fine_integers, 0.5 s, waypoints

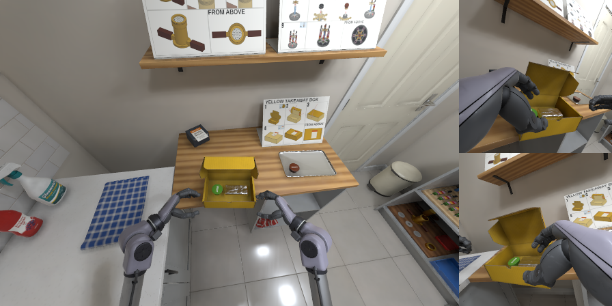R 479 -126 140, 22 83 -52, 95 -7 30, 50, tips 15 15 124, 23 79 125, 5 79 126, -14 80 121, -35 80 109. L 473 133 170, 21 -83 -52, -95 -6 -30, 50, tips 15 -15 124, 23 -79 125, 5 -80 125, -14 -80 122, -35 -80 110. Base. Head 0 50. Camera 237 0 766, 64 0 -77, 0 -100 0
47860,-12568,13958,-16164,-17772,-12009,4981,1508,1451,12436,2341,7928,12546,500,7936,12561,-1376,8026,12130,-3493,7974,10926,47296,13320,16997,16076,-17866,11951,5006,1479,-1454,12433,2343,-7943,12543,500,-7976,12499,-1373,-8001,12181,-3493,-7980,10966,0,0,0,17,8730

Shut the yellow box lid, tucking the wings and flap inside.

45542,-8386,5839,-16272,-17867,-13642,4976,1514,1467,12445,2339,7950,12545,500,7903,12555,-1345,8076,12127,-3512,7924,10912,45429,9106,6532,16253,-17893,13631,4971,1501,-1460,12408,2320,-8002,12541,500,-7962,12492,-1375,-8072,12182,-3466,-8000,10964,-9,2,0,16,8734
